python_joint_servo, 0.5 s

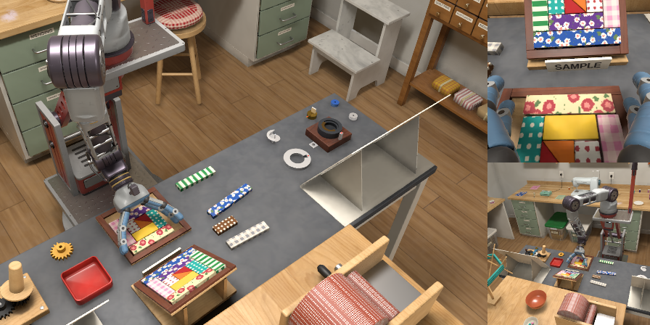R joints 31 77 124 -28 -74 79, 611 -163 44, 83 2 -56, 2 -100 -1, 126, tips 18 -86 140, 18 85 140, -18 82 142, -18 -83 142. Torso joints 614. Base. Camera 1393 -540 1200, -53 46 -72, 62 78 5
arm.servo_j([0.544, 1.343, 2.164, -0.481, -1.293, 1.380])
arm.gripper.move(0.126)
arm.move_thumb(0.018, -0.086, 0.140)
arm.move_index(0.018, 0.085, 0.140)
arm.move_middle(-0.018, 0.082, 0.142)
arm.move_ring(-0.018, -0.083, 0.142)
torso.move(0.614)
base.move(0.000, 0.000, 0.000)

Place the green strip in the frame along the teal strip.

arm.servo_j([0.431, 1.336, 2.339, -0.376, -1.520, 1.365])
arm.move_thumb(0.018, -0.087, 0.139)
arm.move_index(0.018, 0.087, 0.139)
arm.move_middle(-0.018, 0.086, 0.138)
arm.move_ring(-0.018, -0.087, 0.139)
